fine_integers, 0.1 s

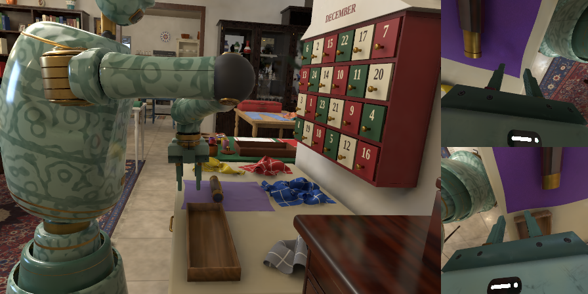R 364 -55 815, 5 -1 -100, 100 1 5, 40. L 368 156 788, 5 0 -100, -100 0 -5, 40. Base. Camera 342 -908 1118, 12 97 -21, 99 -11 6
36427,-5520,81451,21784,22064,469,4044,36762,15622,78791,-21950,22027,-519,3983,0,0,0

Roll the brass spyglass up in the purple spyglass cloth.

36290,-3964,78570,21796,22083,550,4044,36739,15644,77899,-21932,22004,-606,3983,1,-7,2
